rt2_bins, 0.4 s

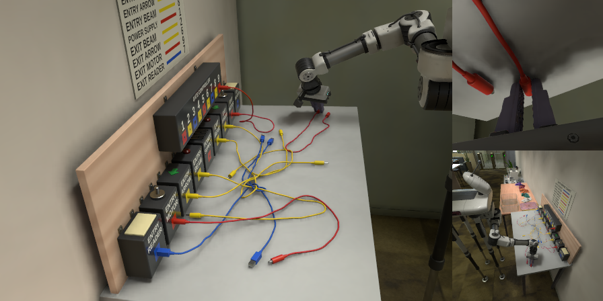R 548 -462 17, -20 -49 -85, 92 -38 0, 12. Base. Camera 516 1052 643, 24 -85 -47, -97 -23 -8

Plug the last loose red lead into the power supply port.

0 131 135 160 128 128 137 255 128 128 128
